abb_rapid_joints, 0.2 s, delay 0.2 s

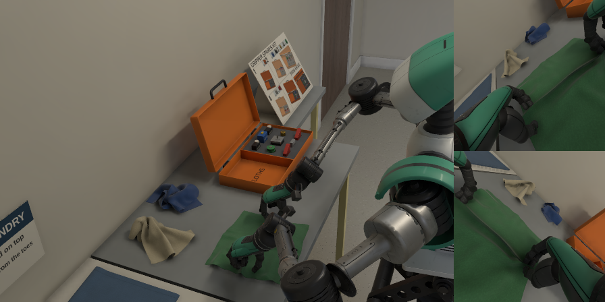R joints 86 39 -109 112 33 -62 87, 477 -61 814, 1 0 -100, 99 13 1, 1, tips 16 41 122, 23 56 124, 6 58 124, -10 43 56, -22 42 51. L joints 73 59 -95 119 30 -59 73, 468 163 815, 0 -1 -100, -100 9 0, 32, tips 16 -30 123, 23 -77 125, 7 -77 125, -10 -40 63, -21 -40 57. Torso joints 259. Base. Camera 9 1129 1838, 39 -76 -51, -90 -43 -6
T_ROB_R: MoveAbsJ [86.4,38.9,-108.8,112.2,32.5,-62.5,86.9], vmax, fine, tool0;
T_ROB_R: g_MoveTo 0.7;
T_ROB_R: Set_thumb [15.6,41.4,122.4];
T_ROB_R: Set_index [22.8,56.5,124.3];
T_ROB_R: Set_middle [5.6,57.6,124.1];
T_ROB_R: Set_ring [-10.5,43.2,55.9];
T_ROB_R: Set_little [-22.1,41.8,50.7];
T_ROB_L: MoveAbsJ [72.9,59.2,-94.6,119.1,30.2,-58.8,73.4], vmax, fine, tool0;
T_ROB_L: g_MoveTo 32.3;
T_ROB_L: Set_thumb [16.0,-29.7,122.6];
T_ROB_L: Set_index [22.9,-77.0,125.2];
T_ROB_L: Set_middle [6.5,-77.0,124.6];
T_ROB_L: Set_ring [-9.5,-40.4,62.7];
T_ROB_L: Set_little [-21.0,-39.6,56.8];
Set_torso [259.0];
Set_base [0.0,0.0,0.0];

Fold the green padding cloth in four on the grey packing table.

T_ROB_R: MoveAbsJ [86.2,38.7,-109.0,111.8,32.6,-62.3,86.8], vmax, fine, tool0;
T_ROB_R: g_MoveTo 0.0;
T_ROB_R: Set_thumb [16.8,52.5,118.3];
T_ROB_R: Set_index [22.1,51.4,122.7];
T_ROB_R: Set_middle [5.4,52.1,121.8];
T_ROB_R: Set_ring [-10.7,43.4,55.8];
T_ROB_R: Set_little [-21.7,41.8,50.7];
T_ROB_L: MoveAbsJ [72.6,59.7,-94.6,120.1,29.8,-59.1,73.8], vmax, fine, tool0;
T_ROB_L: g_MoveTo 52.1;
T_ROB_L: Set_thumb [15.2,-13.0,124.7];
T_ROB_L: Set_index [23.8,-80.1,125.8];
T_ROB_L: Set_middle [6.5,-80.1,125.1];
T_ROB_L: Set_ring [-9.5,-40.4,64.7];
T_ROB_L: Set_little [-21.0,-39.6,58.8];
Set_base [0.0,0.1,0.0];
